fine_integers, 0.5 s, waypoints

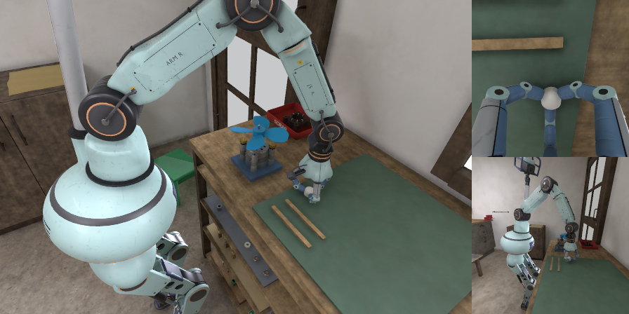R 425 -238 15, 0 0 -100, 53 85 0, 24, tips 0 -19 131, 18 10 131, -18 10 132. Base. Camera -101 -642 666, 42 65 -63, 85 -53 1
42542,-23791,1520,-8682,-30173,-20,2373,0,-1891,13131,1801,982,13140,-1767,976,13165,0,0,0

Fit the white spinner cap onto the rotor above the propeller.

42469,-23467,10008,-8682,-30174,-17,874,0,-136,11804,-699,-418,10940,709,-432,10827,-4,15,0
